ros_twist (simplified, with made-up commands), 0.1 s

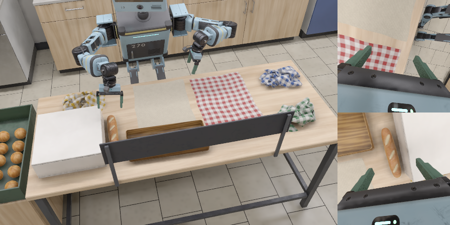R 690 -281 182, 29 -16 -94, -2 -99 16, 110. L 408 247 143, 0 -26 -97, -100 1 0, 110. Base. Camera 1980 -170 1386, -69 11 -71, 20 98 -3

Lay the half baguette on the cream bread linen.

right_twist: {linear: {x: 0.038, y: 0.003, z: -0.150}, angular: {x: 0.04, y: 0.27, z: 0.00}}
right_gripper: {position: 0.088}
left_twist: {linear: {x: 0.000, y: 0.000, z: 0.000}, angular: {x: 0.00, y: 0.00, z: 0.00}}
left_gripper: {position: 0.110}
cmd_vel: {linear: {x: 0.000, y: 0.000}, angular: {z: 0.00}}
